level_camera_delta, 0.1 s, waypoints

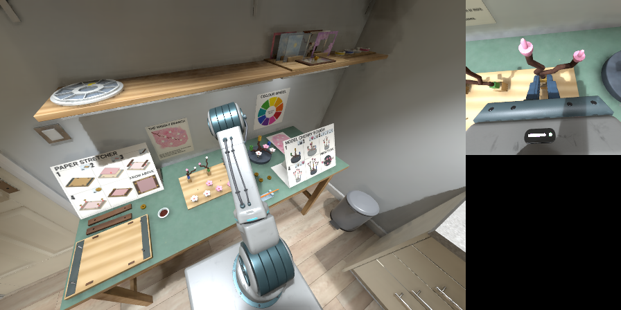R -34 708 705, -31 72 62, 89 0 45, 14. Camera 812, 0 69 73, 100 0 0

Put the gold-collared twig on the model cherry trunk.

R512462506500499500486
